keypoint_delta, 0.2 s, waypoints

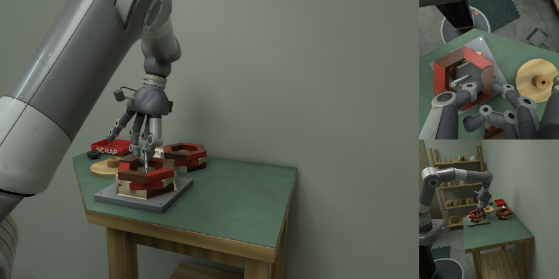R -178 249 805, -20 97 -17, -64 0 77, 19, tips 0 -25 176, 30 126 155, 0 17 178, -30 -25 119. Camera 336, 0 25 97, 100 -1 0

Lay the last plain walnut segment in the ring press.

R500505500491501511510501489t500510497i500500501m500488495r500500500
